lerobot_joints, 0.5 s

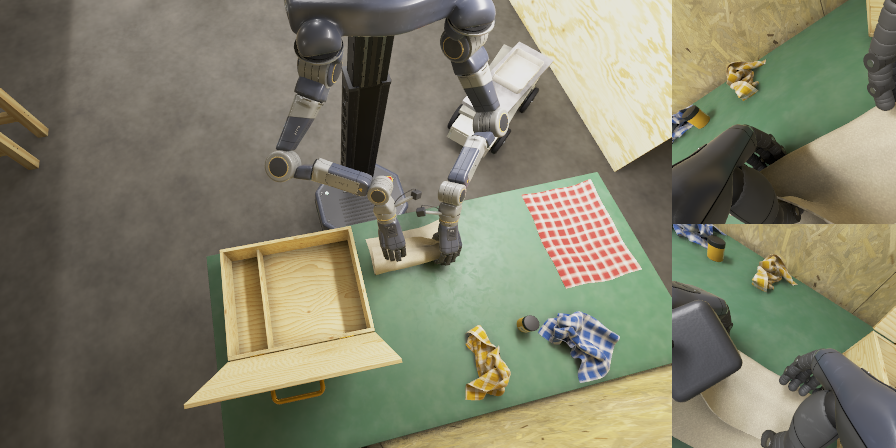R joints 38 50 -94 93 22 -63 67, 515 -63 925, -2 17 -99, 100 0 -2, 56, tips 15 11 124, 21 82 125, 4 82 125, -13 83 122, -28 85 109. L joints 33 39 -82 78 13 -53 55, 559 71 870, 3 -14 -99, -100 0 -3, 40, tips 15 -19 124, 21 -74 126, 4 -74 125, -12 -75 122, -28 -77 109. Torso joints 694. Base. Camera 859 -351 2060, -38 9 -92, 24 97 0
{"right_j1.pos": 38.3, "right_j2.pos": 50.1, "right_j3.pos": -93.7, "right_j4.pos": 92.7, "right_j5.pos": 22.3, "right_j6.pos": -63.3, "right_j7.pos": 66.7, "right_grip.pos": 58, "right_thumb_x.pos": 15.2, "right_thumb_y.pos": 11.1, "right_thumb_z.pos": 124.5, "right_index_x.pos": 20.9, "right_index_y.pos": 82.2, "right_index_z.pos": 125.4, "right_middle_x.pos": 4.1, "right_middle_y.pos": 82.3, "right_middle_z.pos": 124.7, "right_ring_x.pos": -12.7, "right_ring_y.pos": 83.2, "right_ring_z.pos": 121.8, "right_little_x.pos": -27.6, "right_little_y.pos": 85.1, "right_little_z.pos": 109.4, "left_j1.pos": 33.4, "left_j2.pos": 39.0, "left_j3.pos": -82.4, "left_j4.pos": 77.6, "left_j5.pos": 13.2, "left_j6.pos": -52.9, "left_j7.pos": 54.9, "left_grip.pos": 42, "left_thumb_x.pos": 15.0, "left_thumb_y.pos": -19.4, "left_thumb_z.pos": 123.9, "left_index_x.pos": 21.0, "left_index_y.pos": -74.5, "left_index_z.pos": 125.6, "left_middle_x.pos": 4.3, "left_middle_y.pos": -74.4, "left_middle_z.pos": 125.3, "left_ring_x.pos": -12.3, "left_ring_y.pos": -75.0, "left_ring_z.pos": 121.8, "left_little_x.pos": -27.7, "left_little_y.pos": -77.0, "left_little_z.pos": 109.3, "t1.pos": 694.3, "forward.pos": 0.0, "left.pos": 0.0, "turn_left.pos": 0.0}

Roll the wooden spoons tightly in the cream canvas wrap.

{"right_j1.pos": 38.8, "right_j2.pos": 51.1, "right_j3.pos": -93.2, "right_j4.pos": 88.7, "right_j5.pos": 21.9, "right_j6.pos": -58.7, "right_j7.pos": 64.4, "right_grip.pos": 59, "right_thumb_x.pos": 15.3, "right_thumb_y.pos": 10.7, "right_thumb_z.pos": 124.6, "right_index_x.pos": 20.9, "right_index_y.pos": 82.8, "right_index_z.pos": 125.4, "right_middle_x.pos": 4.0, "right_middle_y.pos": 82.5, "right_middle_z.pos": 124.7, "right_ring_x.pos": -12.8, "right_ring_y.pos": 83.0, "right_ring_z.pos": 121.8, "right_little_x.pos": -27.6, "right_little_y.pos": 85.2, "right_little_z.pos": 109.4, "left_j1.pos": 33.4, "left_j2.pos": 39.0, "left_j3.pos": -82.4, "left_j4.pos": 77.7, "left_j5.pos": 13.2, "left_j6.pos": -53.0, "left_j7.pos": 54.9, "left_grip.pos": 42, "left_thumb_x.pos": 15.5, "left_thumb_y.pos": -19.1, "left_thumb_z.pos": 124.3, "left_index_x.pos": 21.0, "left_index_y.pos": -74.6, "left_index_z.pos": 125.7, "left_middle_x.pos": 4.3, "left_middle_y.pos": -74.2, "left_middle_z.pos": 125.3, "left_ring_x.pos": -12.3, "left_ring_y.pos": -74.8, "left_ring_z.pos": 121.8, "left_little_x.pos": -27.6, "left_little_y.pos": -76.9, "left_little_z.pos": 109.3, "t1.pos": 693.9, "forward.pos": -0.2, "left.pos": 0.0, "turn_left.pos": 0.0}
